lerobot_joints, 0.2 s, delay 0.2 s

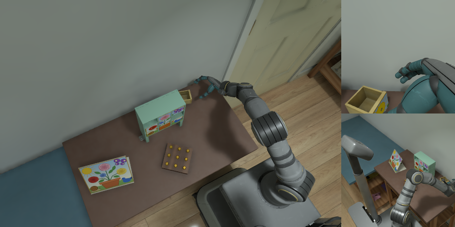R joints -26 40 -41 109 -61 -52 115, 588 61 84, 20 73 -66, 97 -25 2, 68, tips 12 -1 104, 20 79 105, 5 80 105. Torso joints 493. Base. Camera 144 461 1098, 35 -20 -91, -46 -89 2
{"j1.pos": -26.1, "j2.pos": 40.3, "j3.pos": -40.7, "j4.pos": 108.8, "j5.pos": -60.8, "j6.pos": -51.9, "j7.pos": 115.5, "grip.pos": 85, "thumb_x.pos": 12.2, "thumb_y.pos": -1.3, "thumb_z.pos": 104.3, "index_x.pos": 19.8, "index_y.pos": 79.2, "index_z.pos": 105.3, "middle_x.pos": 5.1, "middle_y.pos": 79.7, "middle_z.pos": 105.5, "t1.pos": 492.8, "forward.pos": 0.0, "left.pos": 0.0, "turn_left.pos": 0.0}

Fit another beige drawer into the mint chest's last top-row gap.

{"j1.pos": -26.6, "j2.pos": 40.3, "j3.pos": -40.0, "j4.pos": 109.3, "j5.pos": -59.2, "j6.pos": -50.3, "j7.pos": 116.5, "grip.pos": 85, "thumb_x.pos": 12.3, "thumb_y.pos": -1.3, "thumb_z.pos": 104.4, "index_x.pos": 19.8, "index_y.pos": 79.4, "index_z.pos": 105.3, "middle_x.pos": 5.0, "middle_y.pos": 79.9, "middle_z.pos": 105.5, "t1.pos": 492.9, "forward.pos": 0.0, "left.pos": 0.0, "turn_left.pos": 0.0}
